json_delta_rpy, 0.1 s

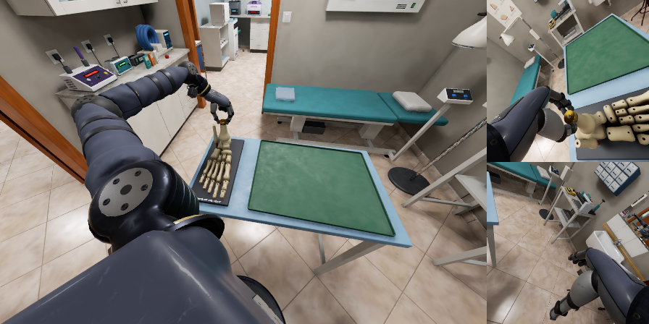R 383 -492 285, 0 0 -100, 99 -17 0, 96, tips 15 -12 123, 21 106 124, 4 106 125, -13 107 122, -28 104 102. L 421 597 186, 0 0 -100, -84 54 0, 21, tips 16 -29 124, 24 -65 126, 6 -65 125, -10 -43 56, -22 -42 51. Base. Head 51 48. Camera 100 61 592, 43 52 -74, 77 -63 0

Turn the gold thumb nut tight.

{"left": {"rotation": {"roll": -0.2, "pitch": 0.1, "yaw": -11.6}, "grip": 0.07}}
